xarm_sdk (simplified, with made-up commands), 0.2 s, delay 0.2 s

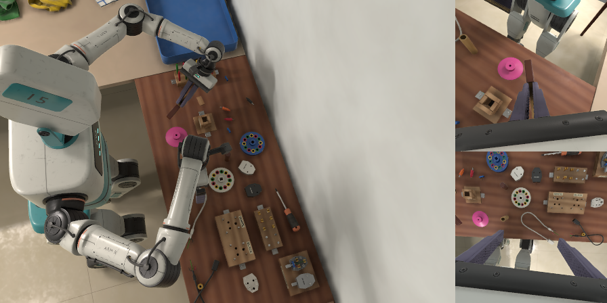R 417 -140 292, 0 0 -100, 0 -100 0, 128. L 419 235 91, -53 -26 -81, -67 72 20, 9. Base. Camera 366 -513 1514, 12 34 -93, 98 -19 6
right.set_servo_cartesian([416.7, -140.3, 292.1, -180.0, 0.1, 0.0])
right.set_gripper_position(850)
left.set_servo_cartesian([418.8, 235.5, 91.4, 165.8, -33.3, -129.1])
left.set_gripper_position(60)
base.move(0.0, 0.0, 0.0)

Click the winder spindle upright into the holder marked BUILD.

right.set_servo_cartesian([416.6, -140.3, 292.2, -180.0, 0.0, 0.0])
left.set_servo_cartesian([414.5, 222.8, 102.6, 159.3, -29.8, -109.2])
left.set_gripper_position(3)
base.move(-0.3, 0.0, 0.0)
